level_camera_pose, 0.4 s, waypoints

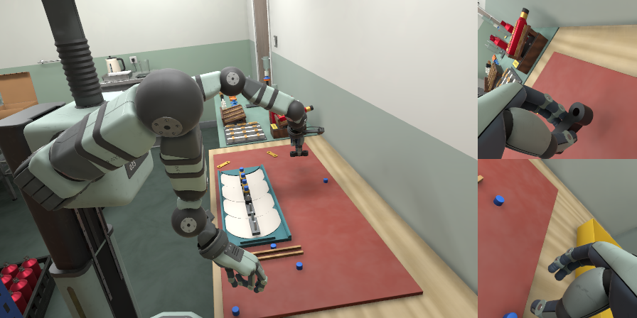R -40 538 495, 0 100 1, 97 0 -25, 37, tips 13 15 105, 20 64 106, 6 64 105, -8 34 55. L 187 530 1129, 0 100 0, -9 0 -100, 10, tips 13 -28 104, 19 -50 105, 6 -50 105, -9 -36 47. Base. Camera 1434, -4 43 90, 99 10 0
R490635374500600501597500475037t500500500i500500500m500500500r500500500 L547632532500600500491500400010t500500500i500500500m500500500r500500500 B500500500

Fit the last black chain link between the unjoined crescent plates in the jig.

R490634375500600500597500475037 L546633534500600500491500400000t502484494i499508497m499508497r500499500 B499503499
